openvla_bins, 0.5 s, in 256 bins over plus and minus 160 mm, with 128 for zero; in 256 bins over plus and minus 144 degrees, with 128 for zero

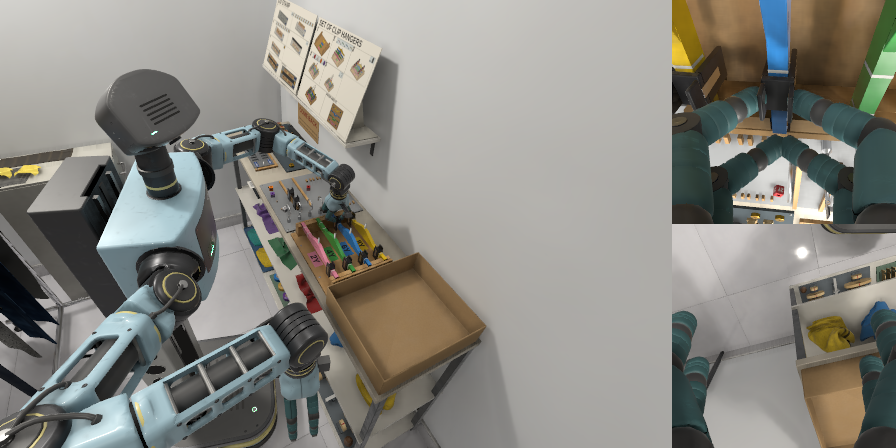R -70 321 621, -7 74 67, -20 -67 71, 112, tips 19 -66 131, 19 66 131, -19 66 131, -19 -66 131. L -6 -31 1228, -11 53 84, -89 32 -32, 13, tips 18 10 126, 19 -19 130, -19 -5 127, -19 3 126. Base. Camera 874, 7 -74 -67

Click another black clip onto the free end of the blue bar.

130 128 129 128 128 128 255 128 128 128 128 128 128 128 128 128 128 128 128 130 122 123 128 128 128 51 127 160 150 128 78 175 128 91 165 128 165 164 128 128 128
